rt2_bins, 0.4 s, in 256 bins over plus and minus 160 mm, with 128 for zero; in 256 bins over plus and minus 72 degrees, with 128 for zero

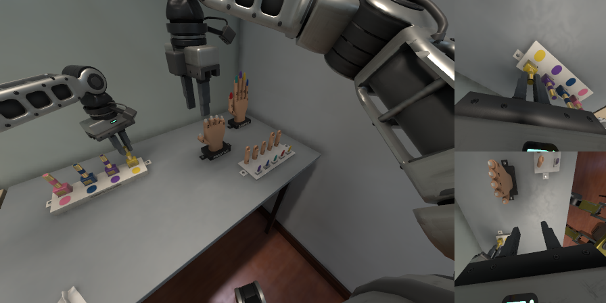R 469 -50 248, 0 0 -100, -87 -50 0, 44. L 573 190 88, 0 0 -100, -73 68 0, 13. Base. Head -16 41. Camera 121 -23 401, 73 -21 -65, -27 -96 0

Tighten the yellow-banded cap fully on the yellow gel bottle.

0 128 128 128 128 128 128 154 129 128 128 128 128 37 255 128 128 128 128 128
